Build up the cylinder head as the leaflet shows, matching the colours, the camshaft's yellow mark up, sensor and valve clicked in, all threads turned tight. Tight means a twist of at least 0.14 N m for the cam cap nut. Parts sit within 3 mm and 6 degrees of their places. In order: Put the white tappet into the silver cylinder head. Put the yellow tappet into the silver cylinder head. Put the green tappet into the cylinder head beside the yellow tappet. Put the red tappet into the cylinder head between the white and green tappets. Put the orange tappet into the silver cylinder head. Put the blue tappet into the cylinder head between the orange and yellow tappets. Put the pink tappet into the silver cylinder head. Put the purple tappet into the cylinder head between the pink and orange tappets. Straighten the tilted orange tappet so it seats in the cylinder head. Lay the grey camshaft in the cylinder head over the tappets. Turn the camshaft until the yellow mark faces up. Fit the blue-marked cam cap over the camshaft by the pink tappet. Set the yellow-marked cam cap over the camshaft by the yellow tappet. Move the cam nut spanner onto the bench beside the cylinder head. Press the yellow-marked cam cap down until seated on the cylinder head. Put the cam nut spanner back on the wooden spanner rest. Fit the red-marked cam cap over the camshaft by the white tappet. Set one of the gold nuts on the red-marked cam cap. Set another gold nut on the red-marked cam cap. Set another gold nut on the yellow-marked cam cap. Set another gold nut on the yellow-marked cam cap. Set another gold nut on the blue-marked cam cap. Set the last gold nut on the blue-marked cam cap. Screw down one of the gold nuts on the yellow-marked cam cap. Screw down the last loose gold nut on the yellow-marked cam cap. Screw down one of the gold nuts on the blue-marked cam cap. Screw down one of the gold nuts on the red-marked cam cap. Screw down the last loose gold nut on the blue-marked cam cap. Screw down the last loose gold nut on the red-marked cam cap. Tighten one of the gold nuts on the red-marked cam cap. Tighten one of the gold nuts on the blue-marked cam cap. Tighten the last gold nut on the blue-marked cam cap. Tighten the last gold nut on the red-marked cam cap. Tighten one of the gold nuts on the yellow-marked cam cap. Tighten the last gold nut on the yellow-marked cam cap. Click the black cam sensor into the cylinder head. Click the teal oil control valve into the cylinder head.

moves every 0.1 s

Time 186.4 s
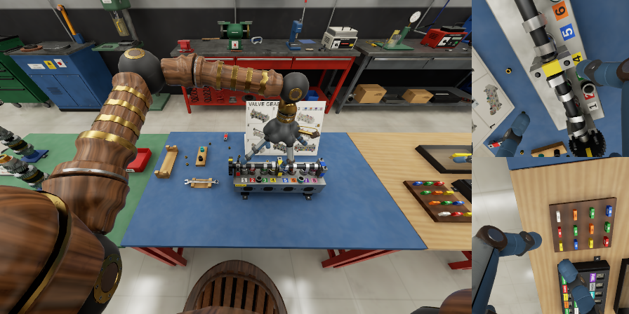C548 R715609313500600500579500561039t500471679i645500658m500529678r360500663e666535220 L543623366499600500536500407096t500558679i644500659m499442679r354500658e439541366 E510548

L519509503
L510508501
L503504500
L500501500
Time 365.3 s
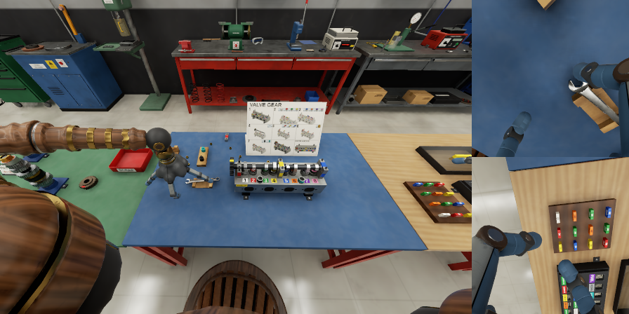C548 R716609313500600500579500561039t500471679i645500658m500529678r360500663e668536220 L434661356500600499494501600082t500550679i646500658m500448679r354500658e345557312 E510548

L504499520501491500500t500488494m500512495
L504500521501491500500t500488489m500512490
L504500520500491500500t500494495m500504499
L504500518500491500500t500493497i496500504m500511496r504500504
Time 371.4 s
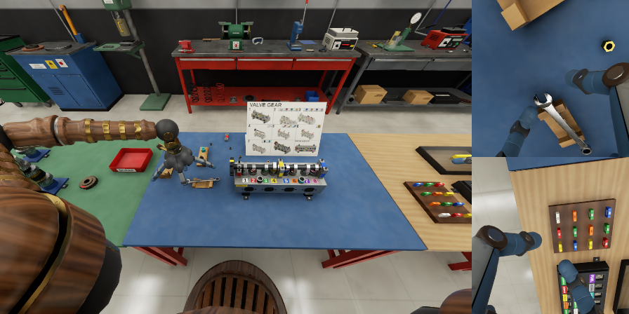C548 R716610313500600500579500561039t500471679i645500658m500529678r360500663e668536220 L437662369500600500475500597059t500540679i646500658m500461679r354500657e350560320 E510548

hold
L499502499
L500504499500499499500
L500504499
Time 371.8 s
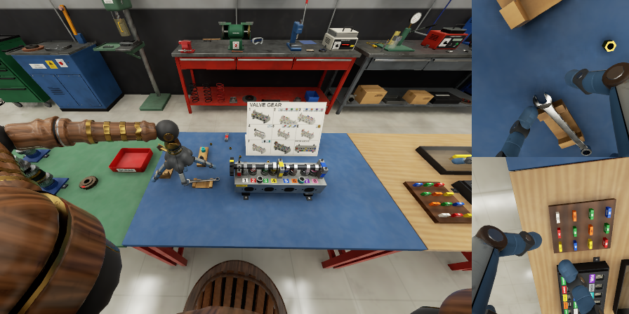C548 R716610313500600500579500561039t500471679i645500658m500529678r360500663e668536220 L437663369500600500474500596059t500540679i646500658m500461679r354500657e350561320 E510548

L499504499
L499504499e501500502
L499503498
L499502498
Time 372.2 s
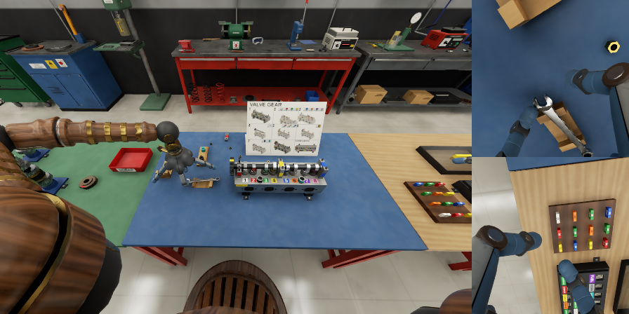C548 R716609313500600500579500561039t500471679i645500658m500529678r360500663e668535220 L437664368500600500474500596059t500540679i646500658m500461679r354500657e350561320 E510548

L499502498
hold
L499502499
L499502499m500499500
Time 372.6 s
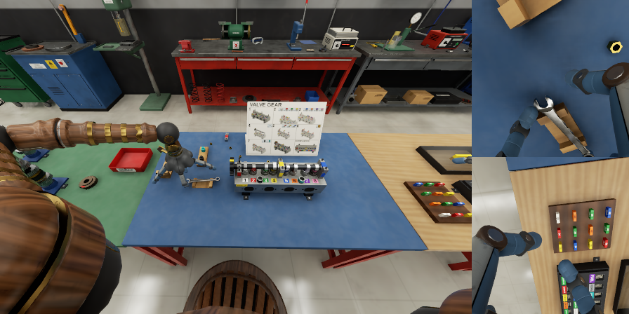C548 R716609313500600500579500561039t500471679i645500658m500529678r360500663e668535220 L437665368500600500474500596059t500540679i646500658m500461679r354500657e350562320 E510548

L499502498
L499502498
L499502499
L499502499
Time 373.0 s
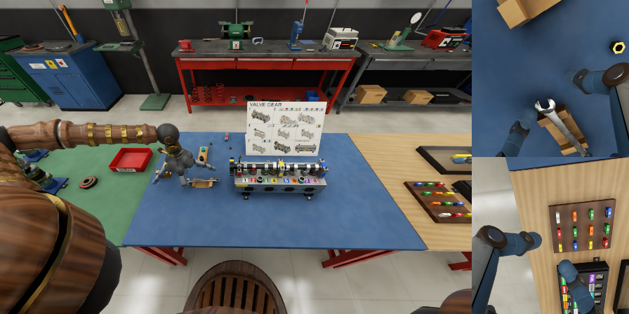C548 R716609313500600500579500561039t500471679i645500658m500529678r360500663e668535220 L437666368500600500474500596060t500540679i646500658m500460679r354500657e350562320 E510548

hold
L500501499
hold
hold
hold
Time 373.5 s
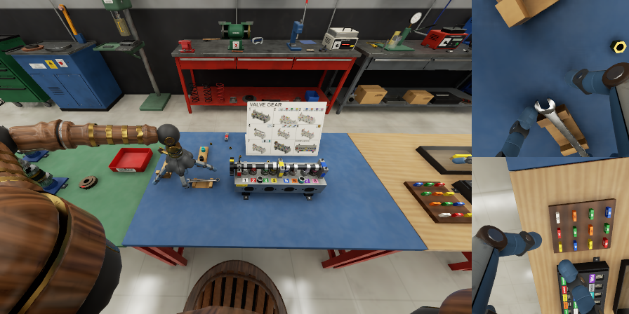C548 R716609313500600500579500561039t500471679i645500658m500529678r360500663e668535220 L438666368500600500474500596060t500540679i646500658m500460679r354500657e350563321 E510548

L498495499
L499491498
L500489497499502500500
L501489497497504499500
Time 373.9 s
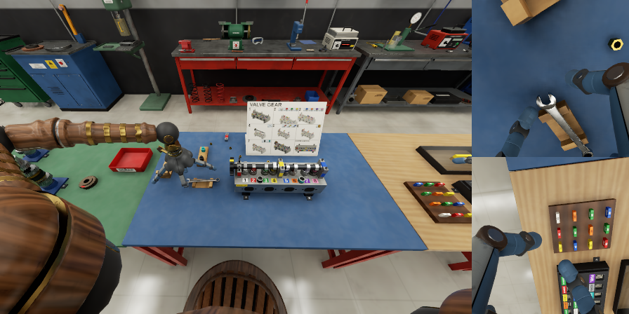C548 R716609313500600500579500561039t500471679i645500658m500529678r360500663e668535220 L438663367500600500475501597060t500540679i646500658m500460679r354500657e350561320 E510548

L502490498494506499500
L503493499492507499500
L502496500495505499500
L500499499498502499500
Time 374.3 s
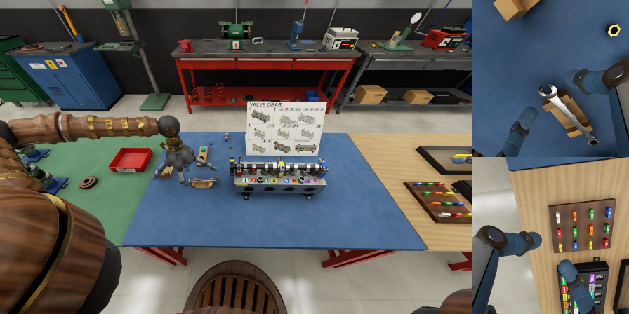C548 R716609313500600500579500561039t500471679i645500658m500529678r360500663e668535220 L439660366501600491483509598060t500540679i646500658m500460679r354500657e351560322 E510548

hold
hold
L499499500495502499500t500497500m500503500
L501498501490504498500t500492500m500509500
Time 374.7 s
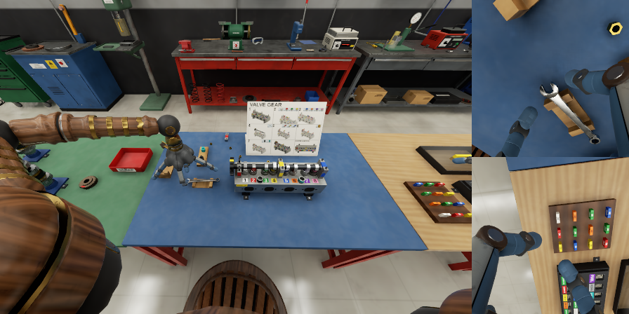C548 R716609313500600500579500561039t500471679i645500658m500529678r360500663e668535220 L439660366502599487485513598059t500539679i646500658m500460679r354500657e352561323 E510548

L501499502488503498500t500488500m500513500e510504514
L500501501487501499500t500488500m500513500
L499502501487500499500t500498499m500504498r501500501
L499503501487500498500t500491496i497500503m500514494r505500504
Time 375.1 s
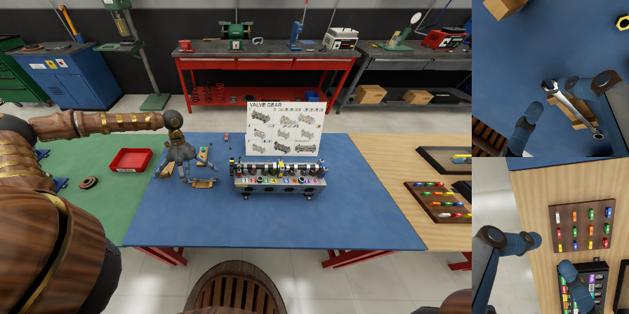C548 R716610313500600500579500561039t500471679i645500658m500529678r360500663e668536220 L440661366504595469488532594033t500527679i646500658m500473679r354500657e356564329 E510548

L498506502490500498500t500496500i500500499m500504500r500500501
L499509501493500499500t500494498i499500501m500509497r502500502
L499510500t500490495i495500504m500515492r506500505
L499508499499500500500t500501501i501500499m500499501r498500499e505504505
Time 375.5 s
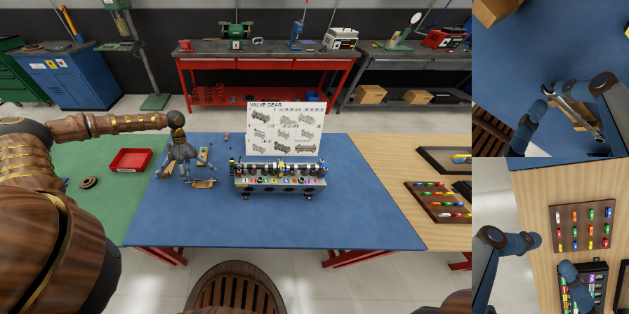C548 R716609313500600500579500561039t500471679i645500658m500529678r360500663e668535220 L440664367506591458489542590015t500519675i644500659m500484674r357500660e359569332 E510548

L499505499t500497499i498500502m500504498r501500501
Lt500506504i504500497m500490506r495500496
Lt500499500i500500499m500501500r499500499
Lt500504503i502500498m500493504r498500498
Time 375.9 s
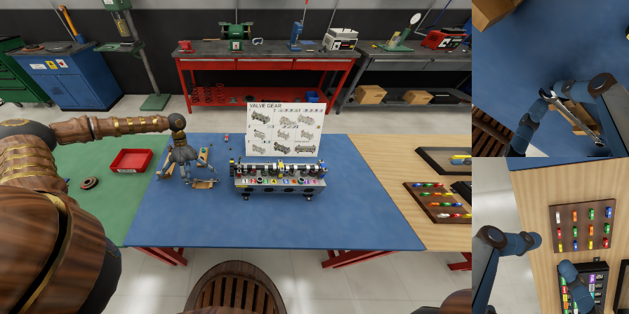C548 R716611313500600500579500561039t500471679i645500658m500529678r360500663e668536220 L440667367505590458489543590018t500520677i644500659m500482676r355500659e360571332 E510548

Li503500497
hold
Li504500496r499500499
hold
hold
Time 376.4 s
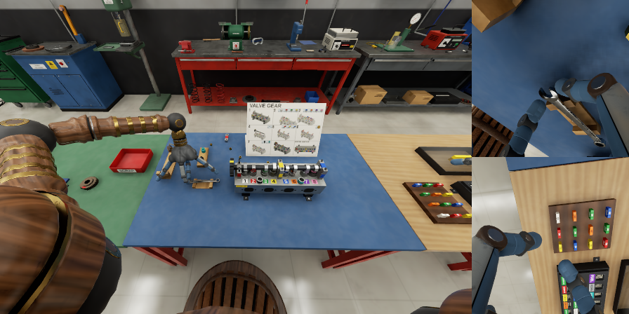C548 R716611313500600500579500561039t500471679i645500658m500529678r360500663e668536220 L440666367505590458489543590025t500522679i642500661m500478679r354500657e359570332 E510548

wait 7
L499501498
L499502498
L499502498
L499502498
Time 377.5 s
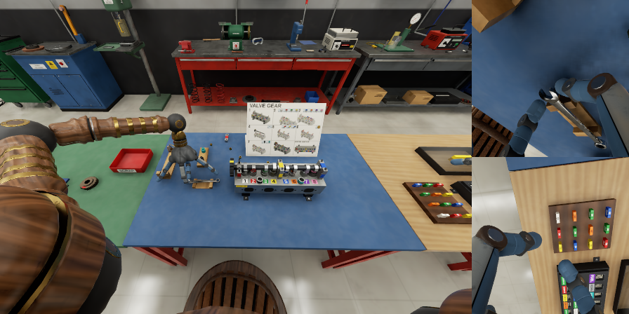C548 R716611313500600500579500561039t500471679i645500658m500529678r360500663e668536220 L440667366505590458489543590025t500522679i642500661m500478679r354500657e359571332 E510548

hold
L499501498
L499502498
L499502498
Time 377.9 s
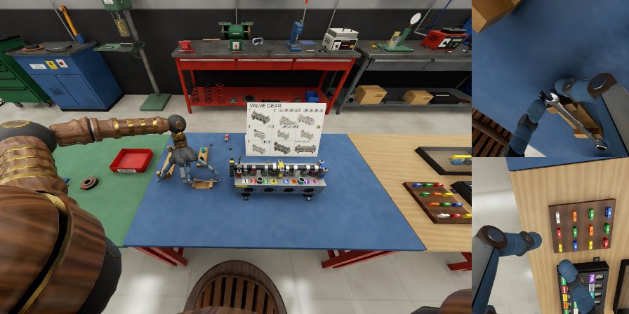C548 R716611313500600500579500561039t500471679i645500658m500529678r360500663e668536220 L440668366505590458489543590025t500522679i642500661m500478679r354500657e359572332 E510548

L499501498
L499501498
L499501498
hold
hold
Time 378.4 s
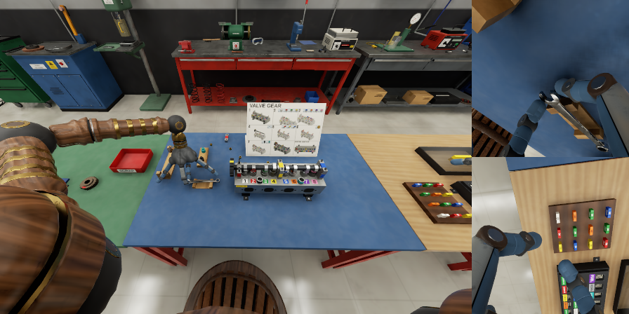C548 R716611313500600500579500561039t500471679i645500658m500529678r360500663e668536220 L440668365505591458489542590024t500522679i642500661m500478679r354500657e359572332 E510548

Lt500493501
Lm499499501
hold
hold
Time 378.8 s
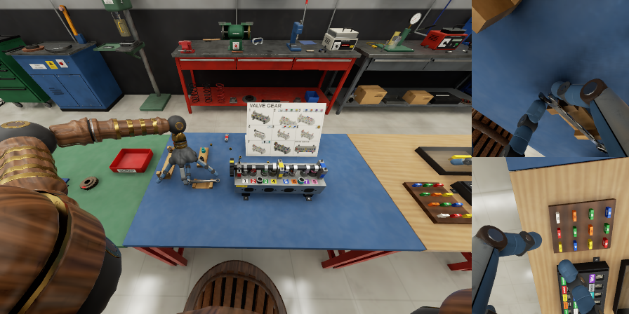C548 R716611313500600500579500561039t500471679i645500658m500529678r360500663e668536220 L440669365505591458489543590019t500515680i642500661m499477679r354500657e359572332 E510548

Lm500501500
hold
hold
hold
hold
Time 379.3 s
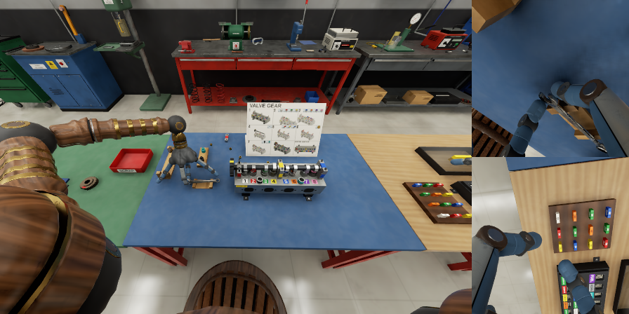C548 R716611313500600500579500561039t500471679i645500658m500529678r360500663e668536220 L440669365505590458489543590018t500515680i642500661m500477679r354500657e359572332 E510548

Lt500491498m500505500
hold
Lt500494498m501505500
Lm501505500
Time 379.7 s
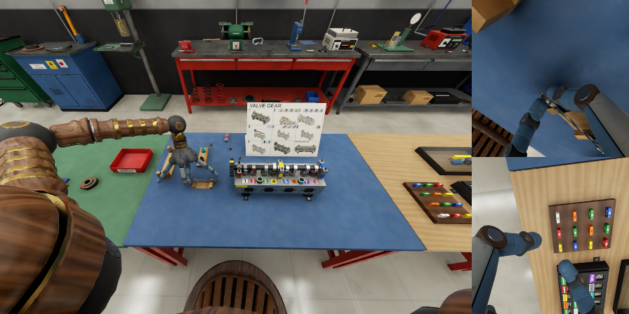C548 R716611313500600500579500561039t500471679i645500658m500529678r360500663e668536220 L440669365505590458489543590007t500507678i642500661m500481680r354500657e359572332 E510548

Lm501505499
Lm501506499
Lm500508497
Lm500508496
